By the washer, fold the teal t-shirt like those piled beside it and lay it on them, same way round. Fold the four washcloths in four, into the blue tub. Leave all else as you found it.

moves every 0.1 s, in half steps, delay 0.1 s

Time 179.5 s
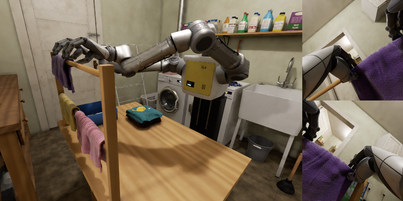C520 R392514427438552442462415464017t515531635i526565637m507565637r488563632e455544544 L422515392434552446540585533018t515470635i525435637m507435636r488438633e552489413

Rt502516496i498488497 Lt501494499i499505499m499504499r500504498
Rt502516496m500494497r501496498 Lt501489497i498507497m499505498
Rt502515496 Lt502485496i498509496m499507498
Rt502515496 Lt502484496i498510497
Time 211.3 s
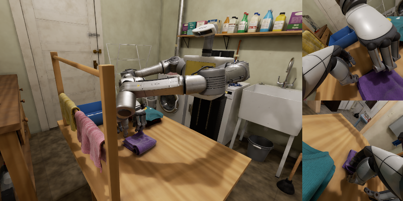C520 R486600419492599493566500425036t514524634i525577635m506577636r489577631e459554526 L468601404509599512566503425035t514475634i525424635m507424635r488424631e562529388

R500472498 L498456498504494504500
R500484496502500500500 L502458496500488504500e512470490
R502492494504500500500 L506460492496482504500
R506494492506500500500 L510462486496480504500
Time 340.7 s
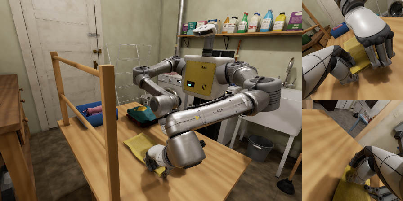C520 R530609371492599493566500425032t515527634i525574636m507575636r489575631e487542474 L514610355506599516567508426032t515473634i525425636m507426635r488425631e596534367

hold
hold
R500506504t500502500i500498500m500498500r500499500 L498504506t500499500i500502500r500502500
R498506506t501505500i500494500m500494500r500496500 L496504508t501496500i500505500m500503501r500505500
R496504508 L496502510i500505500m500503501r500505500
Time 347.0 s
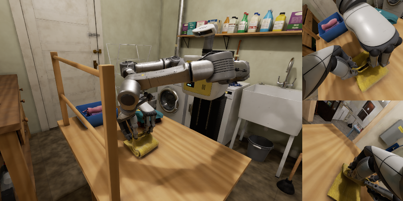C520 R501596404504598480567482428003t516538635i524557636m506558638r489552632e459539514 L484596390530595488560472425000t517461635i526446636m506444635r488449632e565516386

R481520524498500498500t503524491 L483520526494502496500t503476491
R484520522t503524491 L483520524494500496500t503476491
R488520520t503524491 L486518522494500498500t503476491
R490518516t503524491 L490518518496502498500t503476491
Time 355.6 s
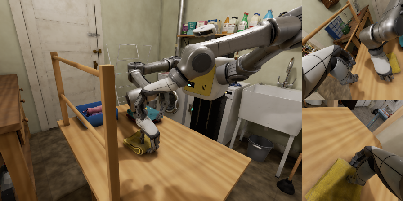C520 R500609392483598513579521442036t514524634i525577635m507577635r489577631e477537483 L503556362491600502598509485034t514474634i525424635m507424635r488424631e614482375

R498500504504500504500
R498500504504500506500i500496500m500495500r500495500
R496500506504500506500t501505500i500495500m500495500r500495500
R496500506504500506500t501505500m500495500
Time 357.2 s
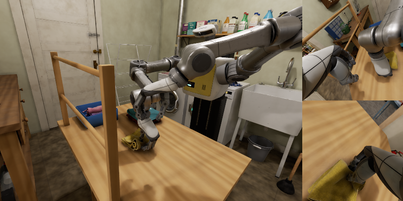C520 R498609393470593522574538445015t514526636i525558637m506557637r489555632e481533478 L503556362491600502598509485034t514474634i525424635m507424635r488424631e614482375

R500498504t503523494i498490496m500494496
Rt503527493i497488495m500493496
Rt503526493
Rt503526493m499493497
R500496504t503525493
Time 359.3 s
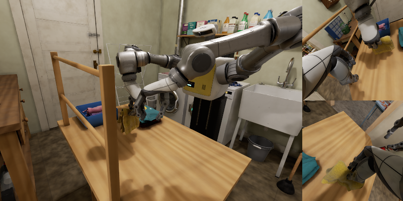C520 R480570406475594523569533436010t515529636i525554636m506556637r488553632e469511496 L503556362491600502598509485034t514474634i525424635m507424635r488424631e614482375

R453462539498504498500t503527492
R451464541498504498500t503527492e483486536
R451464541498506496500t503527492e485486536
R449466541t503527492e487488534
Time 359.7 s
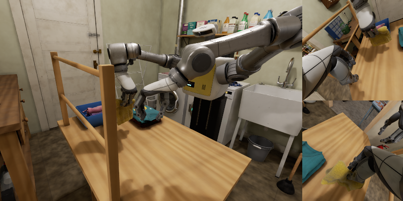C520 R471564414478595522568531433010t515529636i525554636m506556637r488553632e466509503 L503556362491600502598509485034t514474634i525424635m507424635r488424631e614482375

R449472541498504498500t503527492
R447474541498504498500t503527492
R449478541498504498500t503527492
R451480541498504498500t503527492
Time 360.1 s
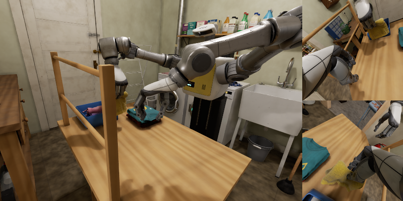C520 R460558422480596521567529431010t515529636i525554636m506556637r488553632e462507512 L503556362491600502598509485034t514474634i525424635m507424635r488424631e614482375

R453482539t503527492
R453486537498504500500t503527492
R457490535t503527492e494502520
R459492535500504498500t503527492e496498516
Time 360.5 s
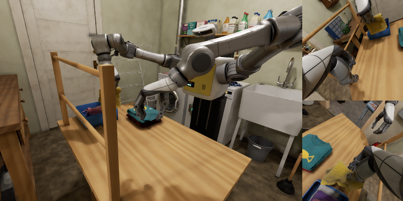C520 R449555431482596520565527429010t515530636i525555636m506556637r488553632e460507521 L503556362491600502598509485034t514474634i525424635m507424635r488424631e614482375

R465494531500504498500t503527492
R469496525t503527492
R484498516t503527492
Rt503526492
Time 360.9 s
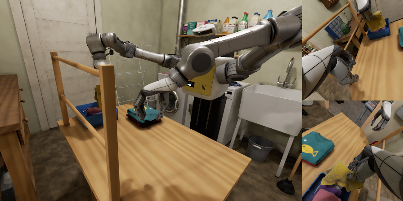C520 R443554436483597520564526428010t515530636i525555636m506556637r488553632e459507525 L503556362491600502598509485034t514474634i525424635m507424635r488424631e614482375

Rt503526492
Rt503527492
Rt503527492
Rt503527492
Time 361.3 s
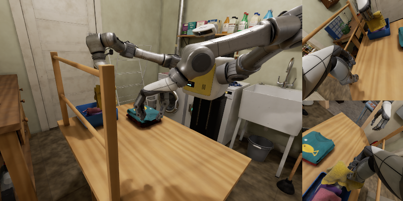C520 R443554436483596520564526428010t515530636i525555636m506556637r488553632e459506525 L503556362491600502598509485034t514474634i525424635m507424635r488424631e614482375

Rt503526492
Rt503526492
R502498502498502500500t503527492
Rt503527492
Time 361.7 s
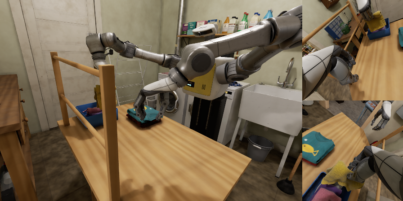C520 R443554436483596520564526428010t515530636i525555636m506556637r488553632e459506525 L503556362491600502598509485034t514474634i525424635m507424635r488424631e614482375

Rt503526492
Rt503526492
Rt503526492
Rt503527492
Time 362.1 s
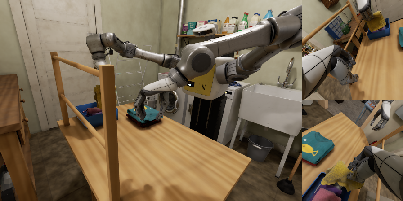C520 R443554436483597519564526427010t515530636i525555636m506556637r488553632e459507525 L503556362491600502598509485034t514474634i525424635m507424635r488424631e614482375

Rt503527492
Rt503526492
Rt503526492
Rt503526492
Rt503526492
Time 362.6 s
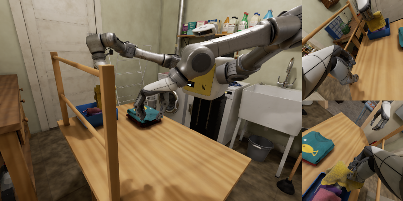C520 R443554436483597519564526427010t515530636i525555636m506556637r488553632e459507525 L503556362491600502598509485034t514474634i525424635m507424635r488424631e614482375

Rt503526492
Rt503526492
R494496506t503526492
R486496514t503526492
R480496520t503526492
R476496521t503526492
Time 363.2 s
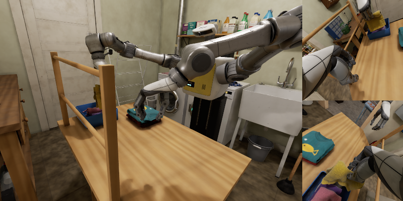C520 R440554437483597519564526427010t515530636i525555636m506556637r488553632e458507526 L503556362491600502598509485034t514474634i525424635m507424635r488424631e614482375

R474496521498500498500t503526492
R473496523t503526492
R471496525t503526492
R469496527t503526492
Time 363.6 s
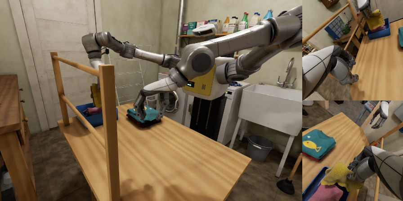C520 R434554442484597518564524427010t515530636i525555636m506556637r488553632e458508529 L503556362491600502598509485034t514474634i525424635m507424635r488424631e614482375

R467496529t503526492e500500502
R467498531498500500500t503526492e500500506
R467496533t503526492e498504506
R467498537t503526492e498504508
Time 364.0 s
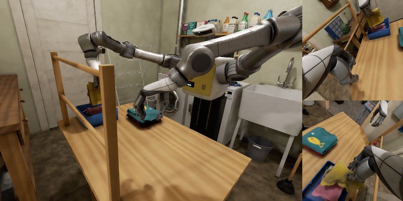C520 R428553447484597518564524427010t515530636i525555636m506556637r488553632e457507531 L503556362491600502598509485034t514474634i525424635m507424635r488424631e614482375

R467500539498502498500t503526492
R465504541t503526492
R463510543t503526492
R463516545500500500500t503526492
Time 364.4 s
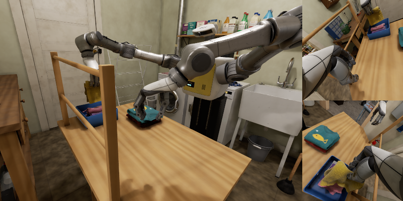C520 R420554455486598517564522427010t515530636i526555636m506556638r488553632e457508535 L503556362491600502598509485034t514474634i525424635m507424635r488424631e614482375

R467522539t503526492
R475530533498500500500t503526493
R483540524t503526493
R490550516t503526492e494526498
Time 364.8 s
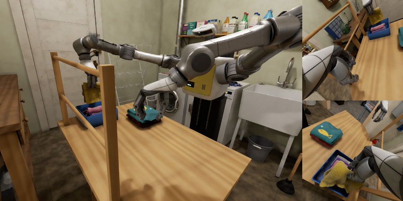C520 R413559464486598516565521427010t515530636i526555636m506556638r488553632e456512539 L503556363491600502598509485034t514474634i525424635m507424635r488424631e614482375

R498556504500500498500t503526492e498524492
R508554494498500496500t503526492
R518550484494500496500t503526492
R524546479494502496500t503526492
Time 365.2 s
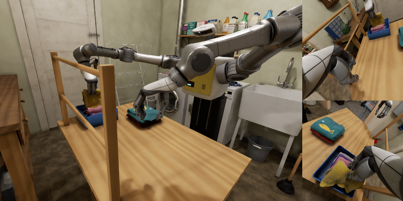C520 R412572464488598515565519427009t515530636i526555636m506557638r488553632e455519540 L503556362491600502598509485034t514474634i525424635m507424635r488424631e614482374

R529542475494502496500t503526493
R531540473494500496500t503526493
R531536471492500496500t503526493
R531536471492500494500t503526492
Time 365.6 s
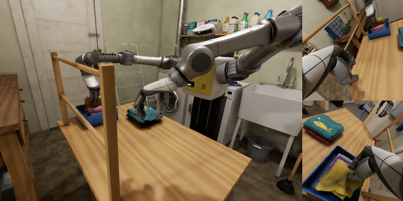C520 R418582458491599511566514426009t515531636i526555636m506557638r488553632e454524540 L503556363491600502598509485034t514474634i525424635m507424635r488424631e614482375

R525532477490500492500t503526492
R520528480488500490500t503526492e500524488 Le492506500
R516520486486500490500t503525492
R512514490486500488500t503525492
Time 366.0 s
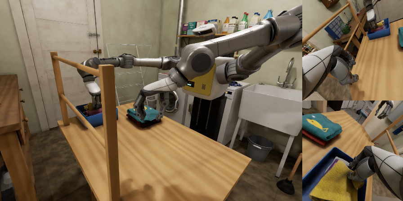C520 R423589453497600504566505425009t515531636i526556636m506557638r488553632e454529539 L503556363491600502598509485034t514474634i525424635m507424635r488424631e614482375

R510510494486500488500t503525492
R508506494488500490500t503525492i496486494
R506504496488502490500t503525492
R506502496488500490500t503525492
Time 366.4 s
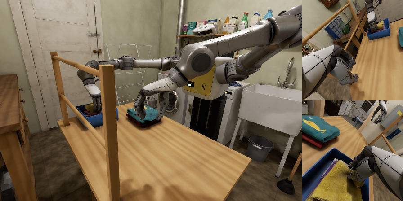C520 R424591451505600495566493425009t515532635i525557636m506558638r488553632e454533539 L503556363491600502598509485034t514474634i525424635m507424635r488424631e614482375

R506504498490500492500t503524493i497485494
R506502500490500492500t503524493m500488494
R504500500492500492500t503524493
R504502500492500492500t503524493
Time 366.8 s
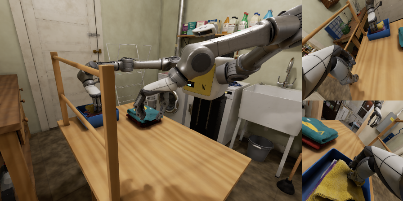C520 R425591450510599488565484426009t515533635i526557637m506558639r488553632e454535540 L503556363491600502598509485034t514474634i525424635m507424635r488424631e614482375

Rt503524493
Rt503524493
Rt503524493
Rt503524493
Rt503524493
Rt503524493
Rt503524493
R502496502502500502500t503524493
